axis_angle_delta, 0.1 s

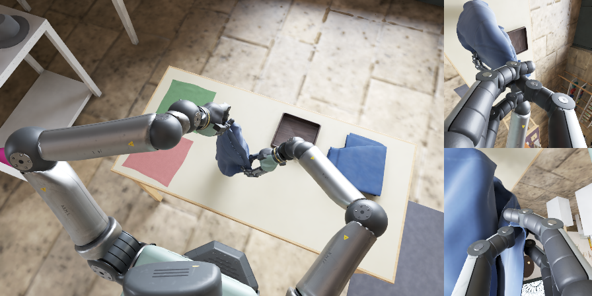R 523 12 319, -36 62 -70, -86 -51 -1, 0, tips 0 -3 144, 23 -8 141, 0 14 150, -23 -4 143. L 530 107 665, 51 -18 -84, 81 -24 54, 0, tips 0 5 141, 23 12 141, 0 -8 150, -23 12 141. Base. Camera 161 -68 1443, 34 17 -93, 38 -92 -3

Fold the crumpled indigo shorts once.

right position: 0.4 -0.1 -0.3; rotation: -0.12 0.96 -0.26 0.2; thumb: 0.0 2.3 -1.5; index: 0.0 -0.1 0.0; middle: 0.0 -2.3 -1.0; ring: 0.0 -0.5 -0.3
left position: 0.5 -0.1 -0.2; rotation: 0.28 0.95 0.16 0.3; thumb: 0.0 -1.2 -0.7; index: 0.0 0.0 0.0; middle: 0.0 2.1 -1.0; ring: 0.0 -0.1 0.0
base: -1.6 0.1 0.1
